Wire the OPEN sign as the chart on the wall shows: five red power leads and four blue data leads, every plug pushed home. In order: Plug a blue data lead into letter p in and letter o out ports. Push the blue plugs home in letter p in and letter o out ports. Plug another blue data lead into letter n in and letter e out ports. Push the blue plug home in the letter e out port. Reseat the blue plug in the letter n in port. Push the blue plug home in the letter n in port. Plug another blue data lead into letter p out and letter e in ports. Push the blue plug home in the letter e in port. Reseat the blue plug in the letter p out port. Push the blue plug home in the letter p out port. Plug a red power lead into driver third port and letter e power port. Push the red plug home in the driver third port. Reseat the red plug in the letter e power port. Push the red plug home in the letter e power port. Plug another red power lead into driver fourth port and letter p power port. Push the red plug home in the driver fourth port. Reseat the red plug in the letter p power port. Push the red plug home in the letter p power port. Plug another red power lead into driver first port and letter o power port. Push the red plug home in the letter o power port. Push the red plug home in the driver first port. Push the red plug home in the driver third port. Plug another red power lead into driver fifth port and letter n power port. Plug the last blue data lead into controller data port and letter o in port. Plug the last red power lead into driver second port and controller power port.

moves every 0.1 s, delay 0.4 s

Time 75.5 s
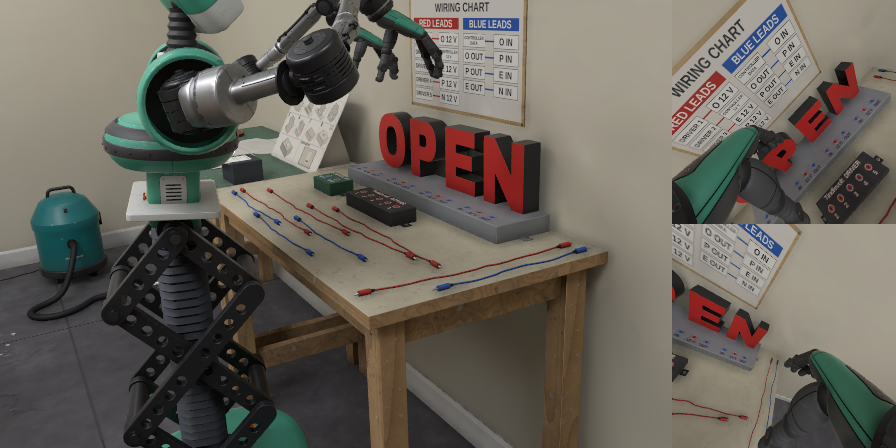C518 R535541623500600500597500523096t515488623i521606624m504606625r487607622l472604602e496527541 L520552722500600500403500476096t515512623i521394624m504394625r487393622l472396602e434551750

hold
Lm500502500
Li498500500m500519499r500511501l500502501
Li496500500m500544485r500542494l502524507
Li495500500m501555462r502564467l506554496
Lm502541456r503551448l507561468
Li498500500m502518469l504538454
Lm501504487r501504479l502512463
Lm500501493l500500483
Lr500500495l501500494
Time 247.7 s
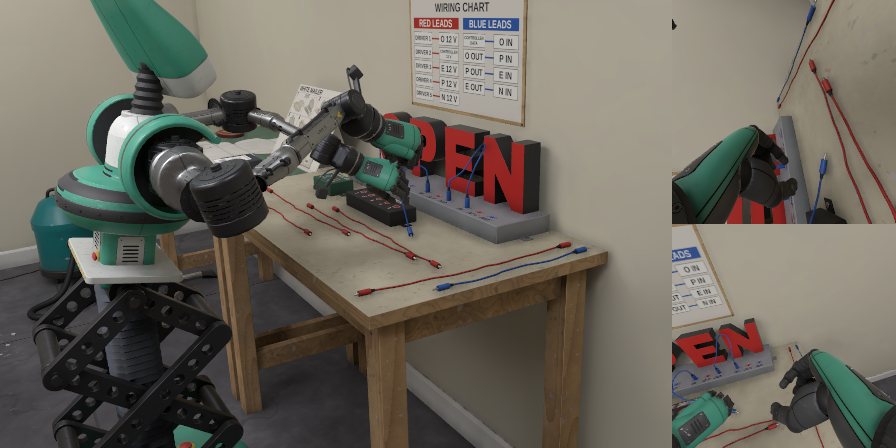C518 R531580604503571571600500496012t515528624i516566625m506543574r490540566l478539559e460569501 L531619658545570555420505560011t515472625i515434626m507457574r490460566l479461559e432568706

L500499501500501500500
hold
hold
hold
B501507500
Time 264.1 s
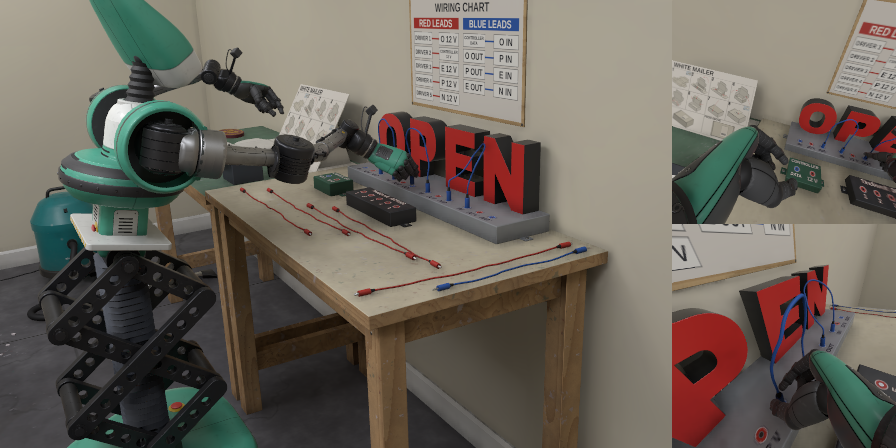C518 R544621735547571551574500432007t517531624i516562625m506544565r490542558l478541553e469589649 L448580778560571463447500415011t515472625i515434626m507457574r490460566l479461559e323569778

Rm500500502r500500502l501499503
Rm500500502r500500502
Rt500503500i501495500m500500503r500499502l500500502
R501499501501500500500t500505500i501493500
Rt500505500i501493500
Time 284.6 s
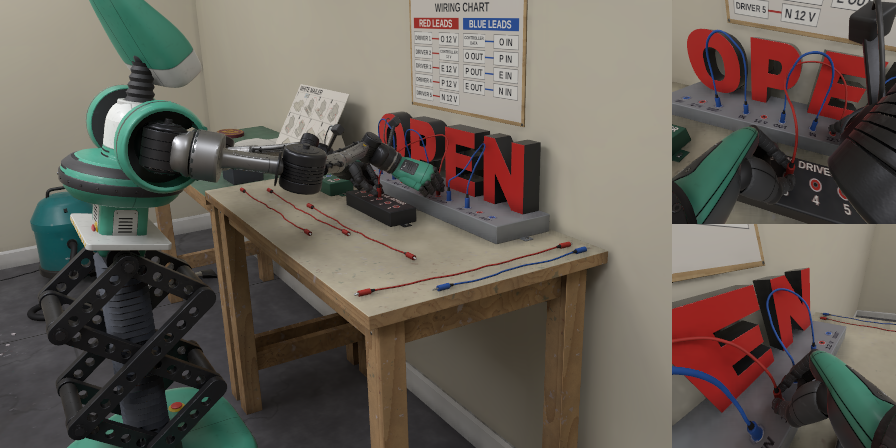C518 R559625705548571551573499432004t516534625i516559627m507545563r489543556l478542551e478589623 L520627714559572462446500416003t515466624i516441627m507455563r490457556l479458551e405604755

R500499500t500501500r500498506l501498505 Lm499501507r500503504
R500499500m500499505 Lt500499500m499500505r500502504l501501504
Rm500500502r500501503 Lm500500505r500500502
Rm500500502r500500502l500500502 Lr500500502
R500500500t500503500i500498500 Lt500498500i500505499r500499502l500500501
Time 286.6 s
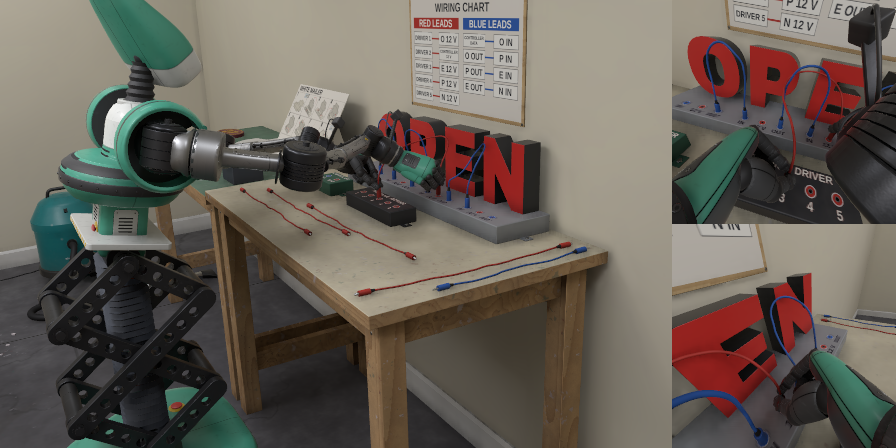C518 R560621706548571552573500432000t515538624i516554625m506543571r490540563l479539557e478587623 L521623714559571462446500416000t515466625i517449625m507456571r490460563l479461557e406603755

R499502501m500500497l500500498 L501503501t501486496i502510496m500500497r499499498l500499498
R500504501m500500497r500501497l500501498 L501505501t501485496i502511496r499499498
R501507500 L501507501t501483495i502513495m500499498l500499499
R501510500m500501498r500501498l500501499 L501510501t501481494i502514494m500499498r500499498l500499499
R501512500 L502512501t500479493i502516493l500499499
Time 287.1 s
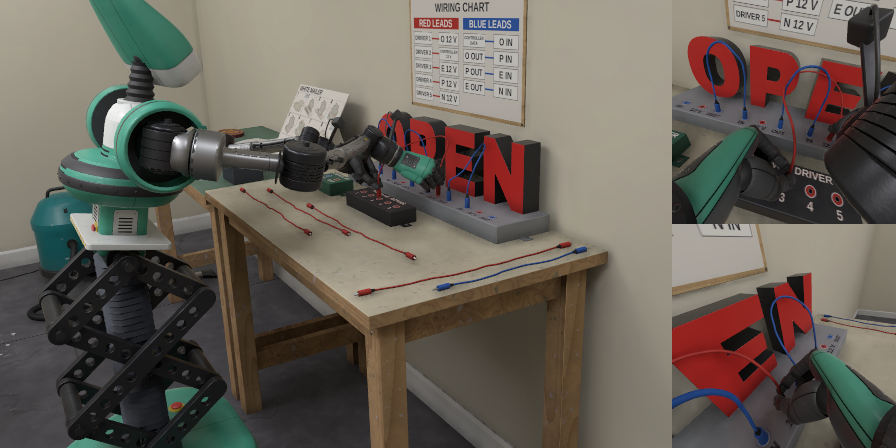C518 R560621706548571552573500432000t515539624i517554625m506543567r490541559l479540553e478587624 L520623714559571462446500416000t515466625i517449625m507456566r491460559l479460553e406603755

R502512500i502489495m500501499r500501499l500501499 L502513501500499501500t500477492i501517492r500499499
R502514499m500501499r499502499 L502514502t499475492i499518492r500498499
Rt498497501i499505502m500499511r500498510l501498508 L502514502t499476492
R502507500t498496501i499501502 L501511501
hold
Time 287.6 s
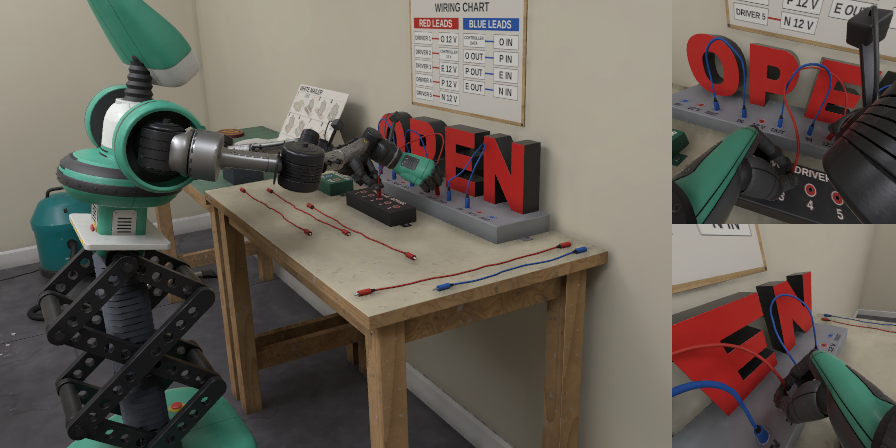C518 R560622706549570553573500432000t517542623i517550623m506544563r490542556l478541552e478588624 L521624714560570461446500416000t518466626i520450625m507455563r490458556l478458551e405604754

Rt498503499i500498499
Rt500512497i502490496m500500498r500501498l500500498 L501511500
Rt500514496i501489495m500500497r500500497
Rt500511497i501493497m500500497r500500497
Rt500512496i501491496m500500497r500500497l501501497
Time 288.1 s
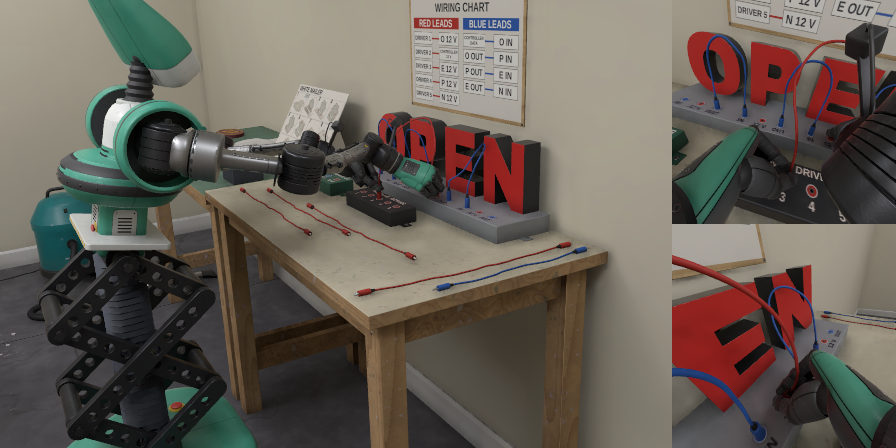C518 R560626706548571552573500432000t516538624i517553626m506543574r490540566l479539559e477590624 L521625714561570461446500416000t518465626i518450625m507455563r490457556l478458551e405605754

R502502500m500500497r500500497
R503502500m500500497r500500497
Rm500500497r500500497l500500498
Rm500500497l500500498
Rt500508497i501493497m500500497r500501497l500500498
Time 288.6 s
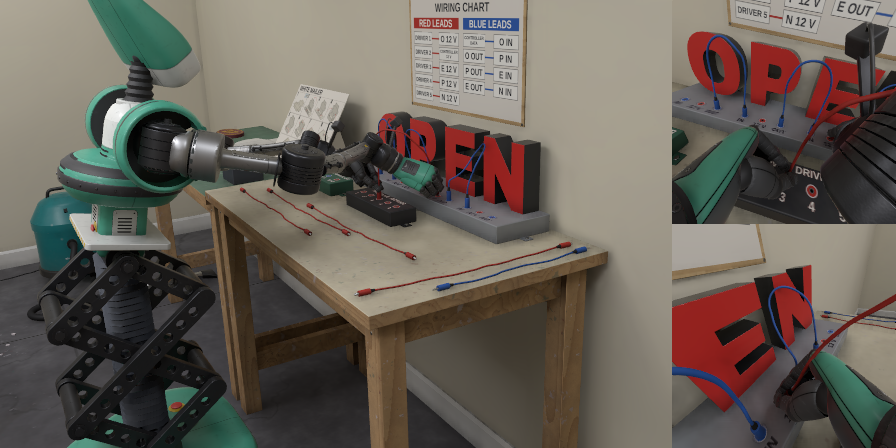C518 R560626706548571552573500432000t516541624i517550624m506544570r490540562l479540556e477590624 L521625714561570461446500416000t518465626i518450625m507455563r490457556l478458551e405605754

Rt500506498i501495498m500500497l500501498
hold
Rt500507498m500501498r499501499 L501509500t499479492i503517492e501498501
Rr499502499 L500503500t498489495i501505497m500501504r500502504l501502502
L500500500t497501498i499491500m500502508r500504505l501503504
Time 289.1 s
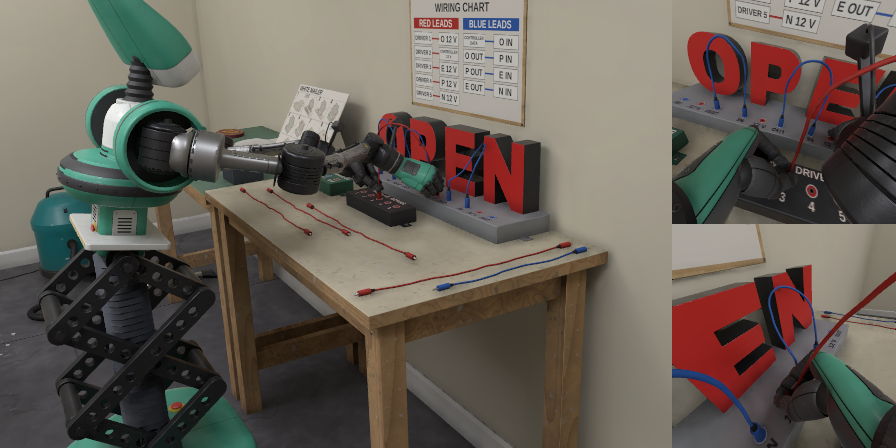C518 R560626706548571552573500432000t516541624i517551625m506544565r491541558l479540552e477590624 L521625714561570461446500416000t518465626i518450625m507455563r490457556l478458551e405605754

Rt500508497i501494498 L500500500t497507499i498484501m500500507r500502509l501502507
Rt500510496i501492497 L498498502t497508499i497485500m500500506r500501506l500501506
Rt500511496i501490496l500501500 L493494504t497507500i498491500m499500504r500500504
Rt501513495i502488495 L489489507t499503500i500498500m499500502r500500502l500500502
Rt501514495i503487495 L485485509t500500501m500500502
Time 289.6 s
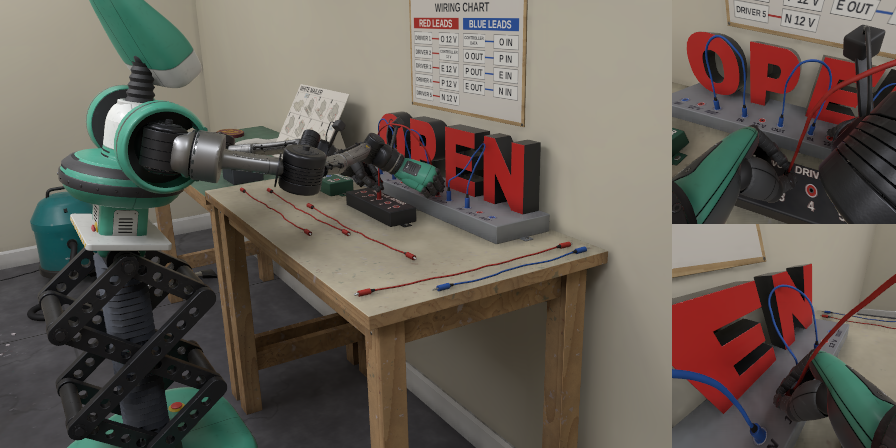C518 R561626706548571552573500432000t516541624i517552625m506545563r490542556l479541551e478590624 L521625714560571462446500416000t517466624i517446625m507457569r490460560l479460554e406604755

Rt501516494i503486494 L483481510i500501500
L483478510m500500501
Rm500500499l500500499 L487479509
L493487505e496492508
L498495501t500499499
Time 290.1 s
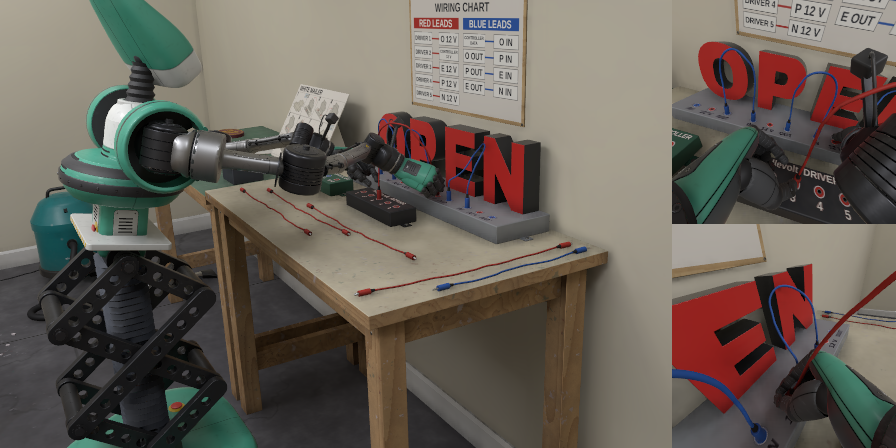C518 R561626706548571552573500432000t516541624i519551625m506545563r490543556l478542551e478590624 L515620718560571462446500416012t515473625i515434626m506457574r490460566l479461560e403603758

L500498500
hold
hold
hold
R501501500t500513494i498487494m500500501l500500501
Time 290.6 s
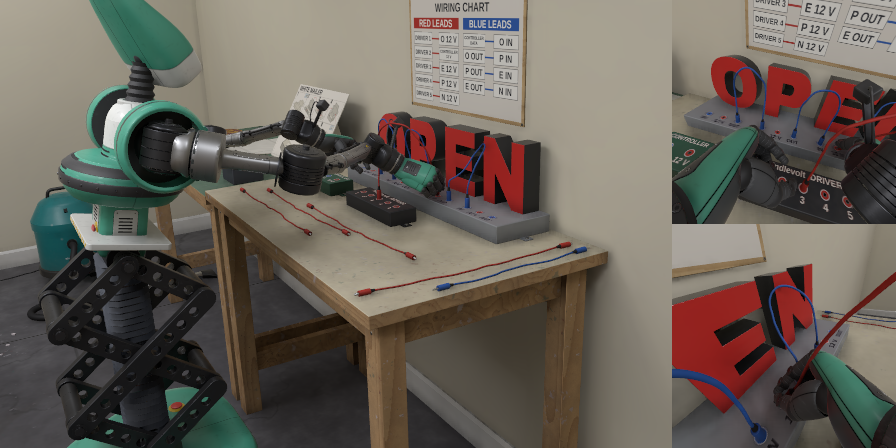C518 R561626706548571552573500432000t516542624i522551625m506545562r490543556l478542551e478590624 L511612721560571462446500416010t515471624i515435625m506457574r490460566l479461560e399600764

Rt500504498i497495497m500499505r500498502
Rt499493500i496507500m500499509r500498506l501499504
R500500500t499489501i497512501m500501508r500498508l502496506
R499496499i498511501m500500507l501498507
R498492499i498507501r500500504e502494498
R498489498r500500502 L499500500
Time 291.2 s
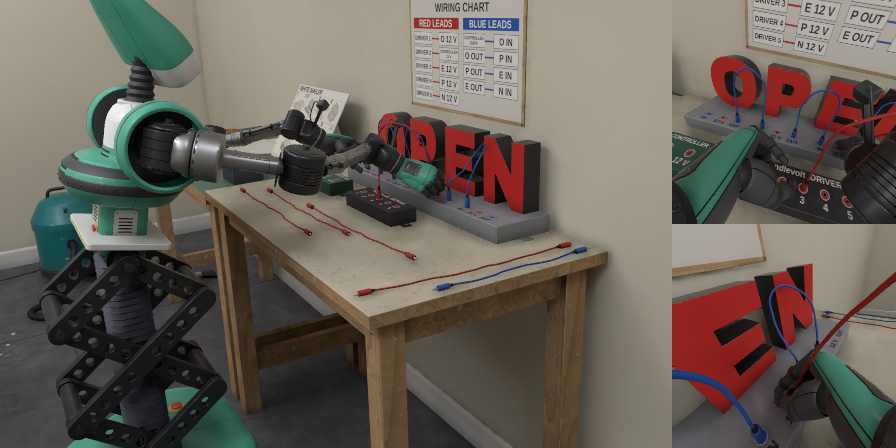C518 R561626706548571552573500432000t516541624i520551625m506545564r490542557l478542551e477590625 L511612721560571462446500416010t515471624i515435625m506457574r490460566l479461560e399600764

R498489498i499501500l500500501
R499492498
R500496499
R500498500
hold
